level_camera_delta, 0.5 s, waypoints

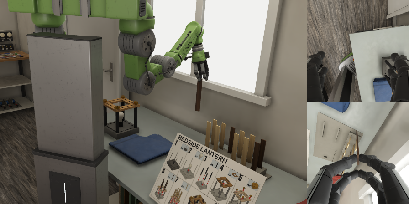R 278 415 1539, 25 96 -9, 39 -1 92, 0, tips 18 -6 146, 18 8 146, -18 5 145, -18 -4 145. L -535 485 1742, 0 100 0, 85 0 52, 126, tips 18 74 147, 18 -74 147, -18 -74 147, -18 74 147. Base. Camera 826, 1 34 94, 100 -4 0

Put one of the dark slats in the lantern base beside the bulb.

R330500607499449501501t500524485i500464475m500467477r500532477 L499500500500500500500 B500500500
